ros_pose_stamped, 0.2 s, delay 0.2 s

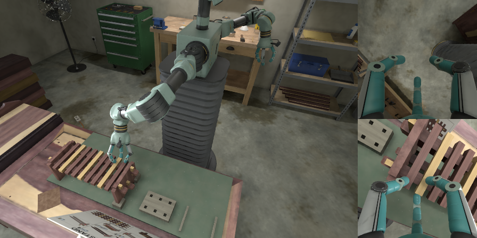R -170 -602 167, 9 -42 -90, -100 -4 -8, 43, tips 0 -29 146, 25 14 147, -28 14 147. L 386 239 424, 26 -5 -97, -14 -99 2, 59, tips 0 37 146, 33 -19 147, -33 -19 147. Base. Camera 293 -1054 969, -25 70 -67, 93 36 3
right_pose: {position: {x: -0.1699, y: -0.6025, z: 0.1667}, orientation: {x: 0.697, y: -0.683, z: 0.182, w: 0.123}}
right_gripper: {position: 0.0428}
right_thumb: {thumb_x: 0.0000, thumb_y: -0.0287, thumb_z: 0.1465}
right_index: {index_x: 0.0246, index_y: 0.0142, index_z: 0.1467}
right_middle: {middle_x: -0.0277, middle_y: 0.0144, middle_z: 0.1473}
left_pose: {position: {x: 0.3858, y: 0.2391, z: 0.4243}, orientation: {x: 0.989, y: -0.069, z: 0.130, w: 0.018}}
left_gripper: {position: 0.0593}
left_thumb: {thumb_x: 0.0000, thumb_y: 0.0373, thumb_z: 0.1462}
left_index: {index_x: 0.0328, index_y: -0.0188, index_z: 0.1467}
left_middle: {middle_x: -0.0328, middle_y: -0.0188, middle_z: 0.1467}
base: {forward: 0.0000, left: 0.0000, turn_left: 0.000}

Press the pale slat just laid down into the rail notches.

right_pose: {position: {x: -0.1694, y: -0.5929, z: 0.1726}, orientation: {x: 0.697, y: -0.682, z: 0.184, w: 0.124}}
right_gripper: {position: 0.0699}
right_thumb: {thumb_x: 0.0000, thumb_y: -0.0427, thumb_z: 0.1465}
right_index: {index_x: 0.0376, index_y: 0.0212, index_z: 0.1467}
right_middle: {middle_x: -0.0364, middle_y: 0.0247, middle_z: 0.1462}
left_pose: {position: {x: 0.3858, y: 0.2384, z: 0.4245}, orientation: {x: 0.989, y: -0.069, z: 0.131, w: 0.017}}
left_gripper: {position: 0.0597}
left_thumb: {thumb_x: 0.0000, thumb_y: 0.0375, thumb_z: 0.1463}
left_index: {index_x: 0.0329, index_y: -0.0188, index_z: 0.1468}
left_middle: {middle_x: -0.0329, middle_y: -0.0188, middle_z: 0.1468}
base: {forward: 0.0001, left: 0.0000, turn_left: 0.000}
